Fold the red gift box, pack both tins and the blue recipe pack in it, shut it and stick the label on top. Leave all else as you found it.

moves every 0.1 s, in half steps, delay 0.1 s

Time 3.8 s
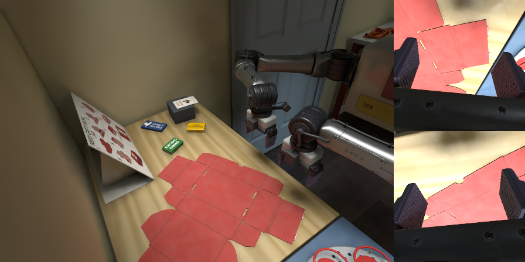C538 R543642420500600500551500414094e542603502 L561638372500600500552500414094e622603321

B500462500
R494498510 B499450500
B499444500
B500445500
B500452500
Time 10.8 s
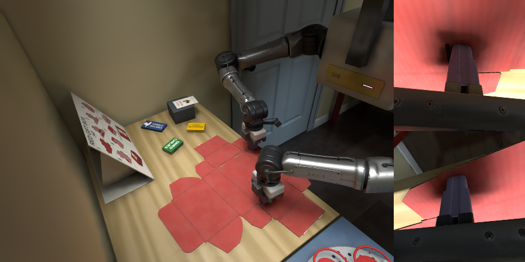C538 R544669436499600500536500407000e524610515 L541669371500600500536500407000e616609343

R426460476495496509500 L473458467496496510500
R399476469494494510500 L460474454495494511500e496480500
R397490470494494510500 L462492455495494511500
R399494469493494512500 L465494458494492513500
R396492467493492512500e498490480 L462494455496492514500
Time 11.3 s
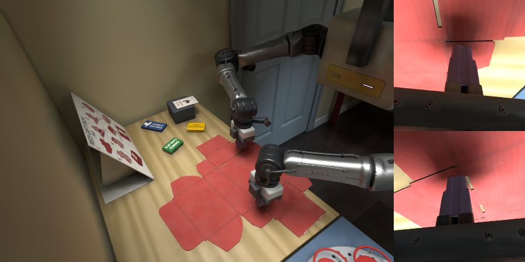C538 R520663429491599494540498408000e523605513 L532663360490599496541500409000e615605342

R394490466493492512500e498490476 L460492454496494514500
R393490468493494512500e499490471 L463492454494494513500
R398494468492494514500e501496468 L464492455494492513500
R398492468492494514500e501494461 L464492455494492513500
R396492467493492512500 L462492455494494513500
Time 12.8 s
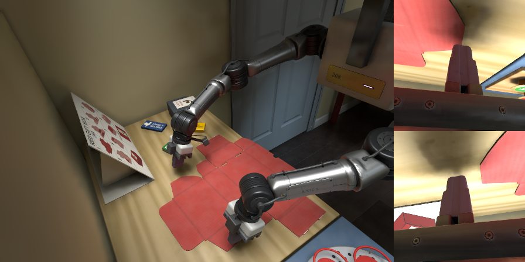C538 R464661410473594479552496415000e529606481 L509662335469594485551503414000e603607355

R485512470492492514500 L507510485492490514500
R486522461491490518500 L511520481490488517500e531506465
R488532467492492516500 L511530486489490514500
R492528479495494511500 L503526495493494507500
R497516489 L499518502
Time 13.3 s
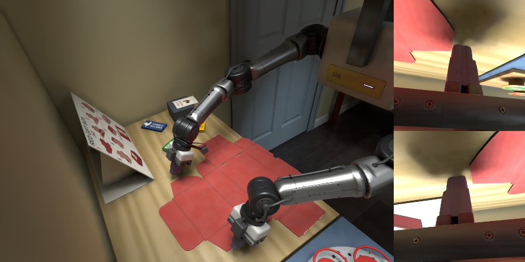C538 R461667403464589472558498418000e533610474 L511666332461589475558503418000e609609350

R502504492499500502500 L493506507
R506502487 L492500509499500502500
R507502488 L494500510
R509500489 L495498509
R509494489497500498500 L495492509503500502500
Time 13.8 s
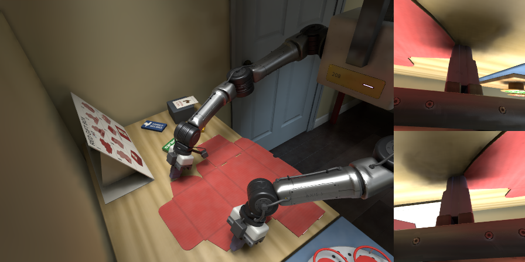C538 R461668402462588472558499418000e533610473 L510668333461588474558502419000e608610351

R508488491493500496500 L495486509505500503500
R506480490491498495500 L494478510509502505500
R507474488491498495500 L493474512510502506500
R509470485490500494500 L492470514510500506500
R513468482490500494500 L490468517509500508500
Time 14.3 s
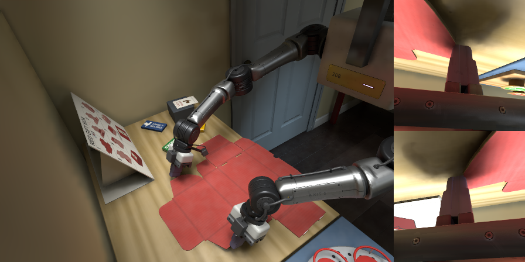C538 R461663401465588467558493419000e532609476 L510663333458588478558508419000e610608348

R506478490493500493500 L493478512
R497496505 L505498496505500503500
R491522515500500500500 L513522487501500498500
R491540515503500502500 L514540485498500496500
R495540509505500503500 L507540493495500497500
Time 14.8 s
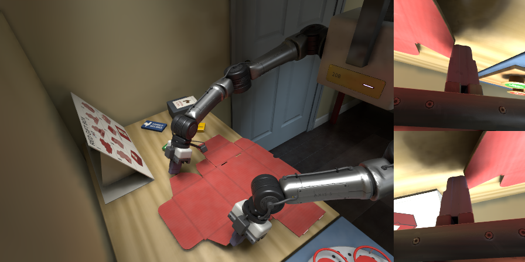C538 R461663402467588465558490419000e532610476 L511663332456588480558511419000e611609347

R499524502 L501524498
R503510495500500500500 L495508504500500500500
R504500493497500498500 L493502507503500502500
R506492490490500494500 L493492507510500506500
R505480491481500486500 L495480509519500514500
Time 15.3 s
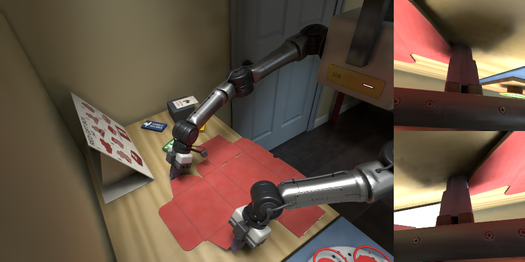C538 R461667402467588464557488419000e533612475 L510667333456588481558512420000e611611348

R512468484474500482500e488490523 L491466515525500520500e519494476
R518458474472500481500 L483458525525500520500
R528456461478500486500 L472456539518500516500
R537464450 L463464553
R543478442499500502500 L460478562501500503500
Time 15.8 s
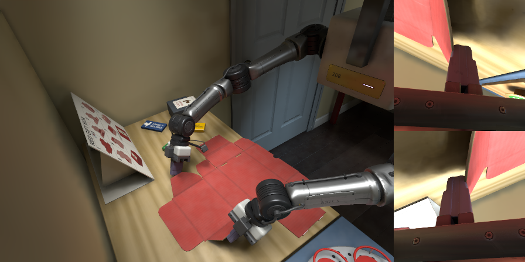C538 R466657394478583448554466423000e530609479 L505657340444583496555534424000e612609346

R543492442503500507500 L459492559496500500500
R539508447506500509500 L463510553490500496500
R535524454512500512500 L468522548485500493500
R527534463514502511500 L474532538483500490500
R521538473514502511500 L482538529483500490500
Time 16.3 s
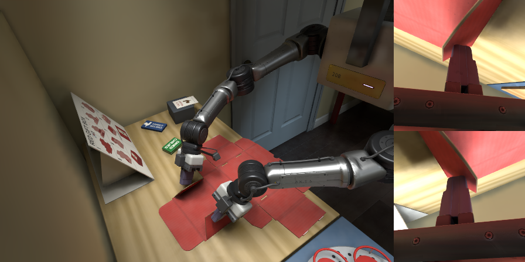C538 R475659382472584454556475421000e535609469 L497659352447584489556526421000e601609359

R513536482514500511500 L489536519483498490500
R508530491514500511500 L494532510485498491500
R503492499511500509500 L501492503489500491500
R501438510507500504500 L509438496e505460473
R499418537505500499500e453450565 L532416489499500497500e531448430
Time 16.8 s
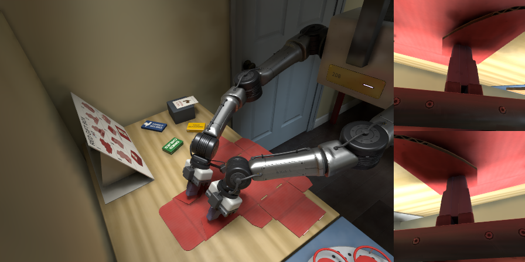C538 R477662380464586464557490419000e537607465 L495662356454586479558511419000e597607365

R505438569506500494500e444456595 L567440482501500494500e556462405
R512476599510500492500 L597476479503500488500e574478402
R518504612512498491500 L613504480505502484500e579488410
R516512615512498491500 L614512478505502484500e581498421
R515514614512498491500 L613514475505500484500e583498429
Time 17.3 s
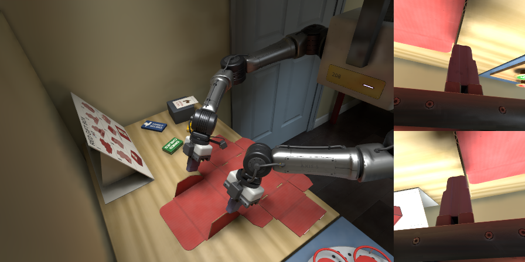C538 R480653401468590470558494419000e525601492 L516652351461590480558507419000e615601341

R516530608512500491500 L606530480504500486500
R518554598510500492500 L595554486503500488500
R513548567506500494500 L566550491502502492500
R505524531 L531526495
L504504498501500498500
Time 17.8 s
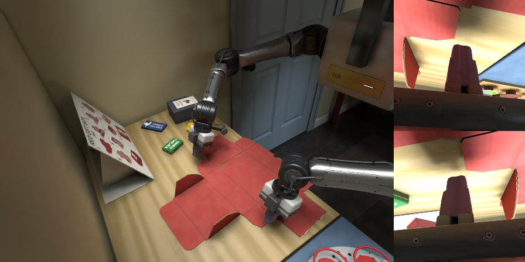C538 R484662424474594477558497418000e523604510 L539662347470594483558504419000e630604332

hold
R502502501
R504518500502500501500 L505516503
R505540499502498501500 L507540504498498499500
R507542497 L506544506
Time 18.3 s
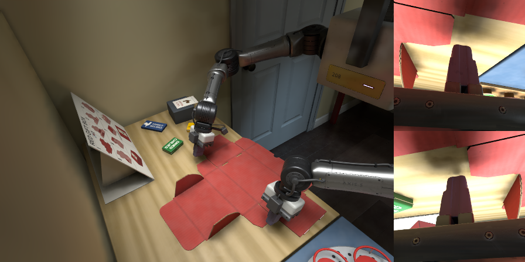C538 R484664423473594478558497418000e524606509 L539664347470594483558504419000e629606332

R507526497 L500526507
R506508494 L495506509
R507504488 L491500511
R508502486500500500500 L495500509
R510500487 L496498507
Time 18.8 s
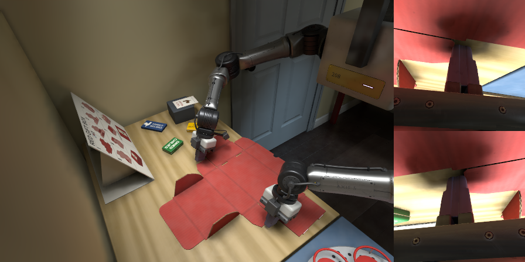C538 R485668423473594479558498419000e524607508 L538668349471594482559502419000e628608333

R509494489 L496492507
R508488491493500496500e497488501 L496486507504502505500
R506478490491500495500e499490506 L495478509507502507500
R507472488490498494500e497488505 L493472512510500506500
R511470486491498492500e499490506 L491468515510500506500
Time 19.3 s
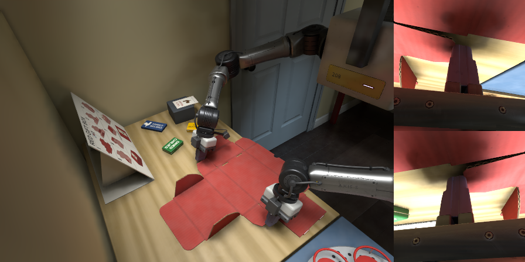C538 R485665422474594477558496419000e523605509 L538665349469594484559505419000e629606332

R513466482491500492500 L489466519509500508500
R508478491491500495500 L494478510507500507500
R496500507 L506500494
R490526517500500500500 L512524484500500500500e513504494
R490542517503500502500 L513542482497500498500e505510499
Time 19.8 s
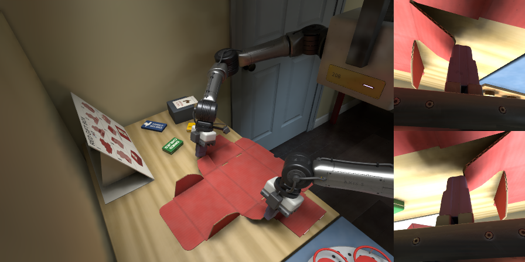C538 R486661422478593471558489419000e523605511 L538661350466593489558512420000e631606331

R492540509505500503500 L506540490497500498500
R499526502 L501526498
R503510495500500500500 L495508504
R505502491497500498500 L493500507502500501500
R506490490490500494500 L494490510510500506500
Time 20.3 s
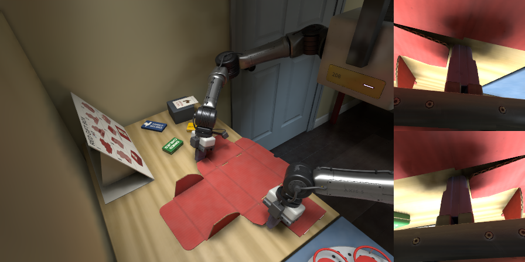C538 R485668423477594473558491419000e524608510 L539668349467593487558510419000e631608332

R506478490481500486500 L495478509519500514500
R512464484474500482500 L491464515525500517500
R520454475472500481500 L482454526526500518500
R529454459481500486500 L471454541521500515500
R539464447e498490473 L462464554
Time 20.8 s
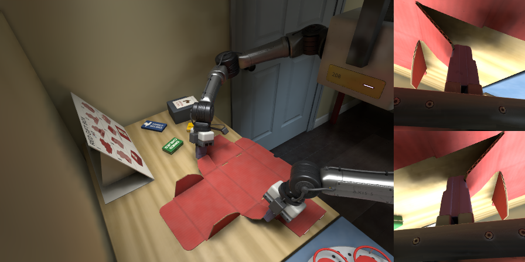C538 R489659417490589455555468423000e524608513 L535659354454589505556533424000e634608330

R543476442e497486458 L457476558500500500500
R542490443503500502500e499488452 L457490558495500497500
R541508445507500507500 L461510556491500495500e442494537
R537524450513500510500 L465526549486500492500
R528534461514500511500 L473534537485500491500
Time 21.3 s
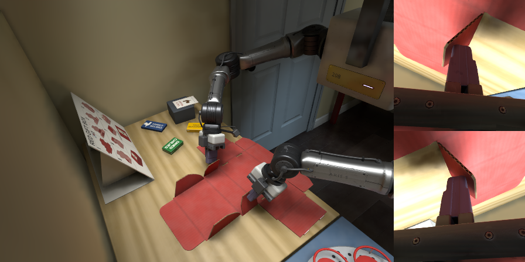C538 R499657404487590458556472422000e524606500 L525657368456590502556529423000e620607339

R519540472516500512500 L481540528484500488500
R512540484516500512500 L489538519486500489500
R508532491515500509500 L494534510486500489500
R503494499512500507500 L501494503488500493500
R500438507 L508438498
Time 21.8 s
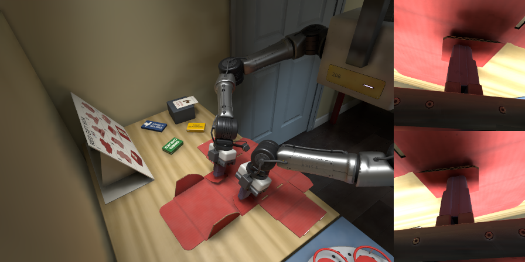C538 R503666398479593471558489419000e526607491 L521666373466593489558512420000e611608347

R506416529e484452537 L528416496498500499500e519448469
R516432559502500501500e483456567 L559432496498500499500
R528468585e486474585 L589466500498500496500
R537496597503500502500 L606496504498500496500
R538512603503500502500 L611512502498500496500
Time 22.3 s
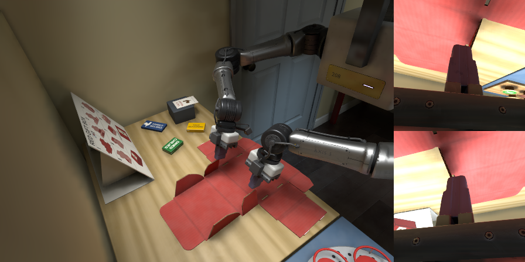C538 R507651412476593473558492419000e523598508 L535651373467593486558509419000e622599336

R539514606503500502500 L611514502498500496500
R538516607504500500500 L611514502498500496500
R539518606504500500500e513498594 L613516503497500498500
R536530599504500500500e517504588 L607530502497500498500
R532546590503500502500e520514578 L595548502498500496500
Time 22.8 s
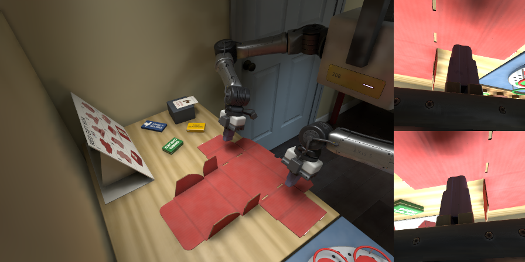C538 R517655439474594476558495419000e525599533 L564654374469593483558505419000e640602326

R523544563 L567546501
R510522530 L531522503
hold
L497498498
hold
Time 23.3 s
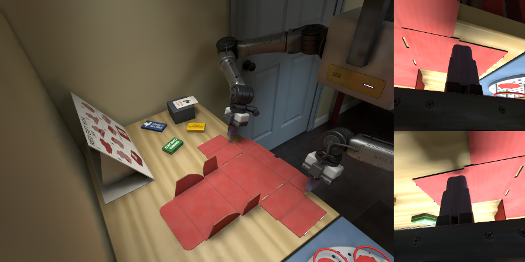C538 R520661450473594477558497419000e527601540 L576661374470594483558504419000e646604324

R507518500 L503518499
R511540497502502501500 L502540497498502499500e498514503
R511542497 L501542498
R508524495 L499524502
R507508493 L493508507
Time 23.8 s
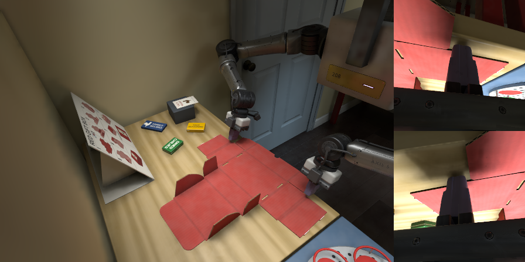C538 R522668449473594478557498418000e527605538 L576668374470594482558503418000e645607325

R507502488 L491502511
R508502486 L492500509
R507500488 L496496507
R508494491497500498500 L496492507503500502500
R507488493493500496500 L496486507507500504500
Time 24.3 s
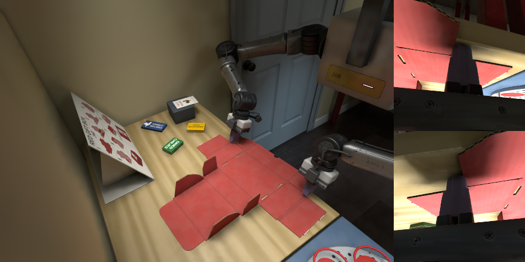C538 R523668448472594479557499418000e527605537 L575668375471594482558502419000e644608326

R508478491491500495500 L495478509507500507500
R507472488490498494500 L494472510509500508500
R509468485490498494500 L492468514510502506500
R513468482491500492500e497484501 L490466517510502506500
R508478491493500493500 L495478509509500505500
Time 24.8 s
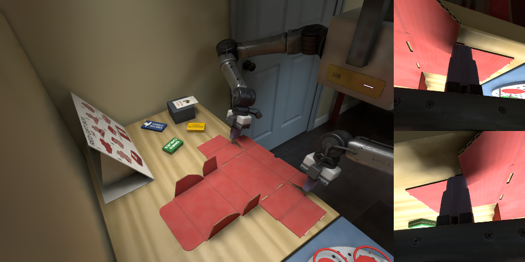C538 R523662447476594474557492418000e527602539 L574662376467594487557509418000e646605324

R496498507 L507500493
R490524517498500499500 L513526482500500500500
R489544519502500504500 L513544482495500497500e510512499
R493542512504500505500 L506540490
R499526502 L501524498
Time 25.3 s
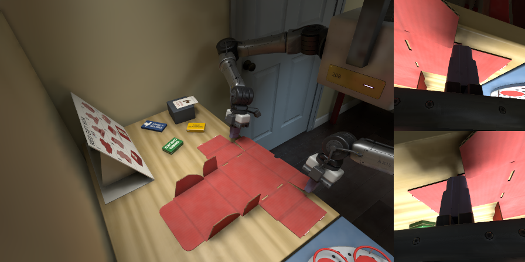C538 R522667450476593473557491419000e528604541 L576667373467594487557509419000e649607324

R504508493 L497510505
R505500491498500499500 L495502509502500501500
R506490490491500492500 L492490509509500508500
R506478490481500486500 L495476509519500514500
R512464484474500482500 L491464515526500518500
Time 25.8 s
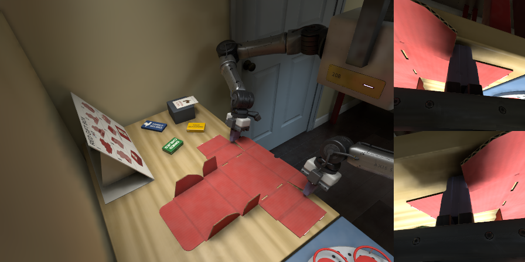C538 R523667448479593470557486419000e529605542 L575667375464593492557515419000e651608323

R520456475472500481500 L483456527526500518500
R529456459479500485500 L471454541519500514500
R538462446e485492463 L462462554e451492512
R539474440500500500500e478494440 L458476557e430494523
R538490441504500505500e480500429 L457490558497500498500
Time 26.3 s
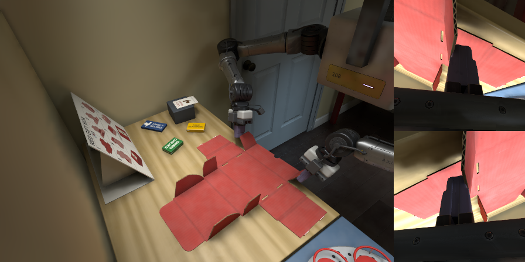C538 R530656439490588454554466423000e527603538 L568656385454588506554534423000e645607325

R539510447507500507500 L462510554491500495500
R536524452514500508500 L467524550486500492500
R528536461515500509500 L473536540484500488500
R520540470514500511500 L481540528484500488500
R512538484514502511500 L489538519486500489500
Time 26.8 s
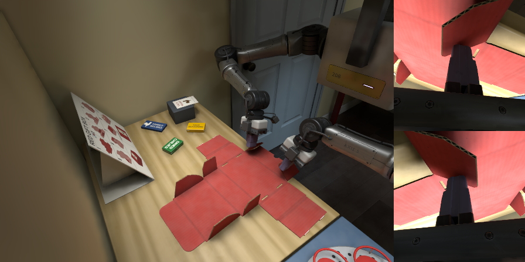C538 R538661426484592464556478420000e524607519 L559661397460592497556522420000e626610335

R508532491515500509500 L494532510485500491500
R502494497512500507500 L499494502488500493500e477482511
R498438503 L503438495
R487416494505500499500e490444496 L518412494503500495500
R475428480512498491500 L535422500511502490500
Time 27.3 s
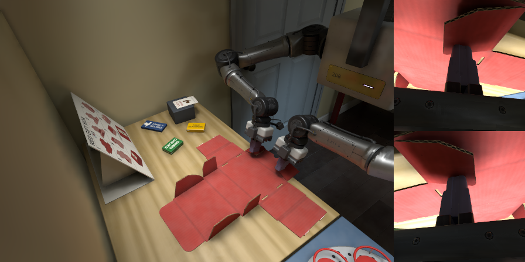C538 R540658425477594473557490418000e523602513 L559657398466593488557511419000e622604337

R467464461520498482500 L554454507517504487500
R462496447526498476500 L568484511522504483500
R460514438527498474500 L575504515526504481500
R459520437529498476500 L574510517526506481500e546512474
R466542449524500480500 L562528514522506483500
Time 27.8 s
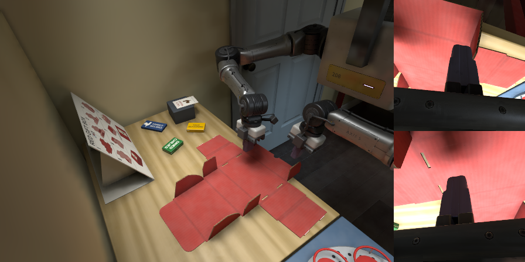C538 R530653412496600493557497418000e524599494 L575650401480598507557518419000e632604330

R475570464516500486500 L544554508516502486500
R487568483510500492500 L526554507510500492500
R495538497 L511528505
L500506500
R496500500
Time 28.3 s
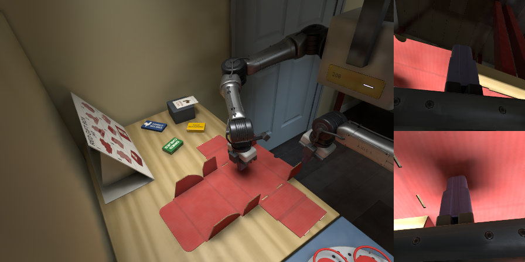C538 R526665406506600505557500418000e528605484 L583659403488598517557521420000e637610329

R498500499499500502532
R500504500 L500502500
R498510499500498500500 L496502500
R496516500 L493504500
R498518499500498500500 L495504501500498500500
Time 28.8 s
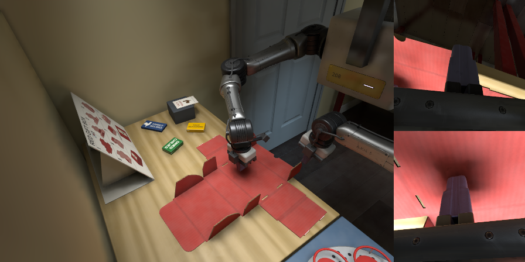C538 R525666405505600504558501419005e528606484 L582659403488598517557521420000e636610329

R501524503 L494504499
R506532506e502510501 L493502496
R505528508 L490498494
R507530507 L489496491
L492492490501500498500
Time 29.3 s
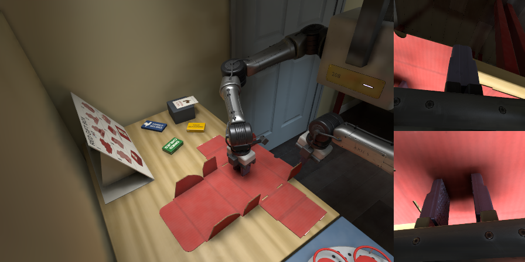C538 R525669406504600503558500419031e528606484 L580659402487598517557521421000e636610330

L488484488503502495500
L483476485504502493500
L476472481504502493500
L473474479504502493500
L468474476505502491500
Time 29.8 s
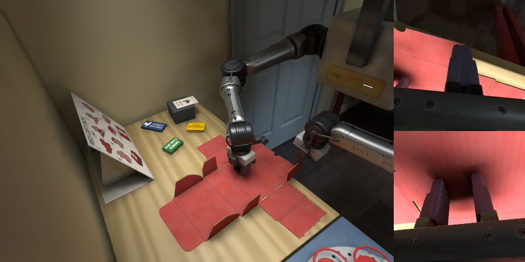C538 R525669405503600502558500419031e528606484 L575653398494598521557521421000e635606329

L463480473507502493500
L462486470507502493500
L464494471505502491500
L466500472505502491500
L467506473505502491500
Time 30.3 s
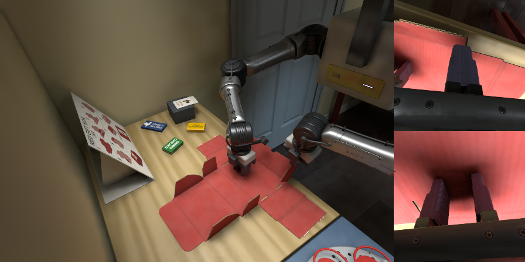C538 R525669405503600502558500419031e528607484 L565649391502596528557521421000e631604331

L469512474505502491500
L474518477505502491500e482500510
L478520482505502491500
L485518486
L492518490503500495500
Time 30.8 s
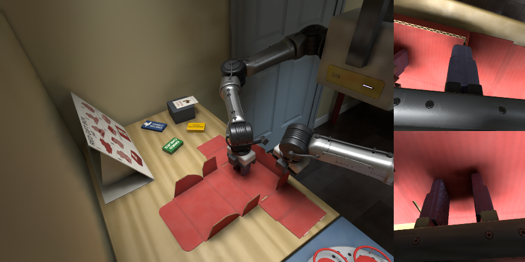C538 R525669405503600503558500419031e528607484 L558651386508594532557521421000e627605334

L515506509496500502500
L547486534489496514500
L574480548485494521500
L586488548484494518500
L570494508484496514500
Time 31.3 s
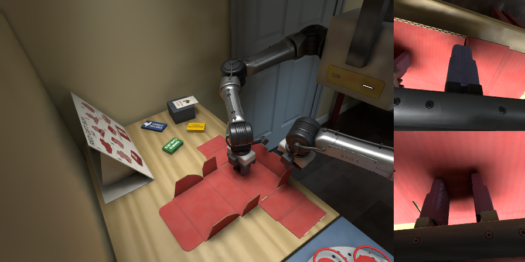C538 R525669405503600503558500419031e528607484 L567649392498597524557521421000e633603329

L545498450487498506500
L526504408487498502500
L518508398487498499500e558482474
L514516401488500497500
L508526402490500496500
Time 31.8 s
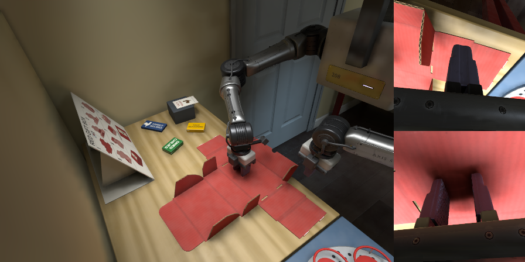C538 R525669405503600502558500419031e528607484 L576649375493599511558513420000e648599323

L501538407490500496500
L493546411493500496500
L488552416493500496500
L488554416493500496500
L493542439495500497500
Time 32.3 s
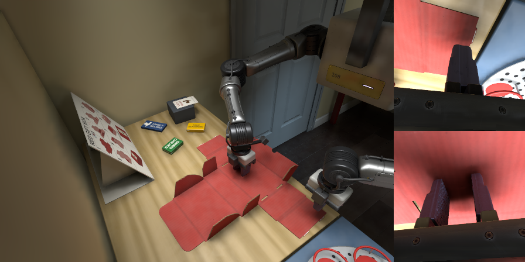C538 R525669405503600503558500419031e528607484 L574660350497600505558506419000e652603322

L498520473
L502506497
hold
hold
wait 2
L506502501
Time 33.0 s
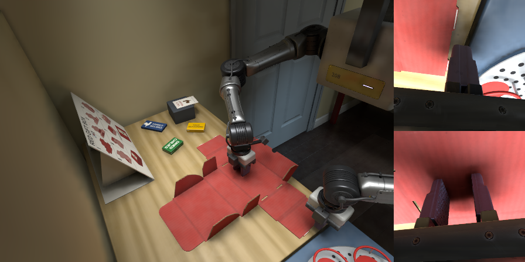C538 R525669405503600503558500419031e528607484 L573664344498600503558504419000e652604322

hold
L505502503
hold
hold
L500522500498500499500e491504504
L498540499498502499500e487512506
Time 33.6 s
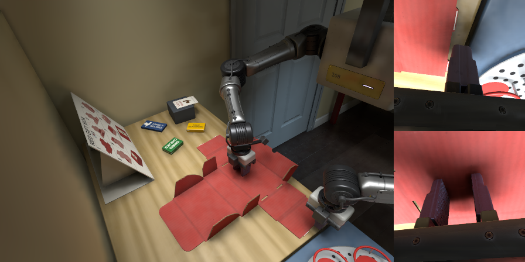C538 R525669405503600503558500419031e528607484 L573665344498600503559504419000e652604322

L498536503e487512506
L499516506
L496504510
L495502511
L494500513
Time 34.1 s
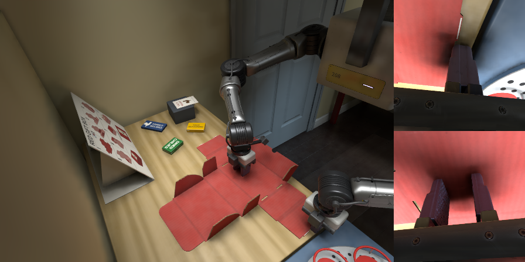C538 R525669405503600503558500419031e528606484 L571670345498600502558502419000e649606323

L494496513
L495490511503500502500
L495482511507500504500
L494474513510502506500
L493470515510502506500
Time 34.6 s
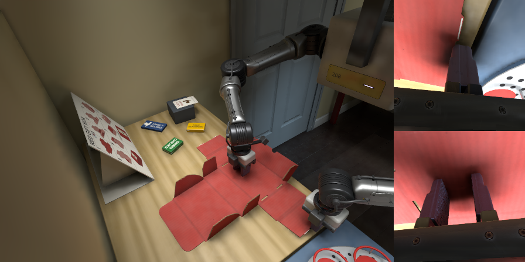C538 R525669405503600503558500419031e528606485 L571666345497600504558505419000e650605323

L490466520510500506500
L488466523510500506500
L486470527512500507500
L487478525510500506500
L502498504
